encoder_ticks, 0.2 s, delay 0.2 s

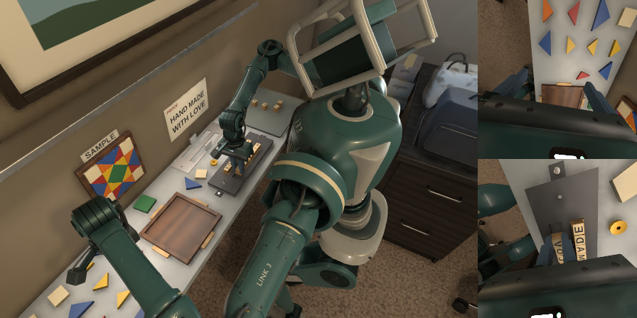R joints 95 12 -106 109 -83 73 5, 318 17 43, -12 1 -99, 99 0 -12, 17. L joints 97 95 -85 109 -87 101 -84, 335 484 164, 1 0 -100, 99 -16 1, 110. Torso joints 334. Base. Camera -19 585 802, 35 -59 -73, -87 -50 -1
3128,2183,845,3291,1101,2884,2101,17,3152,3125,1083,3290,1061,3200,1087,110,334,0,0,2048

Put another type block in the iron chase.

3136,2179,829,3315,1055,2873,2138,9,3151,3124,1083,3289,1061,3200,1087,110,334,0,0,2048
